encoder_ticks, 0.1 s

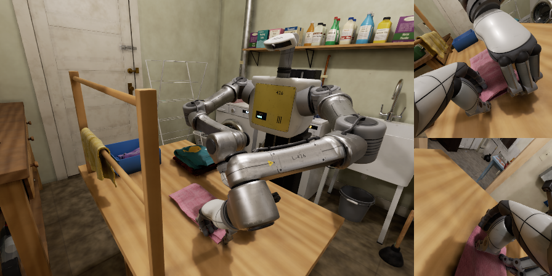R joints 77 11 -73 79 75 -51 -10, 615 235 819, 11 0 -99, 1 100 0, 33, tips 15 26 134, 25 75 135, 7 75 135, -11 75 131. L joints 72 47 -71 59 129 -75 -70, 705 238 819, -16 -6 -99, 0 100 -7, 31, tips 15 -27 134, 25 -74 135, 7 -74 134, -12 -75 131. Torso joints 635. Base. Camera 1026 522 1252, -63 -69 -34, -75 66 4
2921,2167,1221,2943,2906,1470,1930,33,15,26,134,25,75,135,7,75,135,-11,75,131,2871,2588,1246,2719,3513,1190,1251,31,15,-27,134,25,-74,135,7,-74,134,-12,-75,131,635,0,0,2048

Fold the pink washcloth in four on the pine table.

2918,2166,1221,2941,2906,1473,1928,32,15,26,134,25,75,135,7,76,135,-11,75,131,2870,2587,1246,2717,3513,1189,1249,32,15,-27,134,25,-75,135,7,-75,136,-12,-75,131,635,0,0,2048
